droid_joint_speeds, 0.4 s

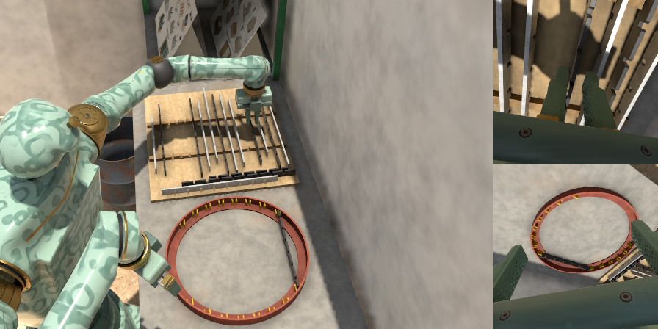R joints 132 47 -85 120 156 -105 48, 369 -129 311, 10 26 -96, -89 45 3, 110. L joints 80 76 -68 67 121 -111 -44, 454 616 70, 0 0 -100, 94 35 0, 17. Torso joints 301. Base. Camera 612 -595 1176, -9 67 -74, 98 17 3

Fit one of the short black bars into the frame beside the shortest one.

[0.00, 0.00, 0.00, 0.00, 0.00, 0.00, 0.00, 0.00, -0.05, -0.02, -0.01, -0.01, -0.03, 0.08, -0.03, 0.85, 0.000, 0.000, 0.000, 0.000]
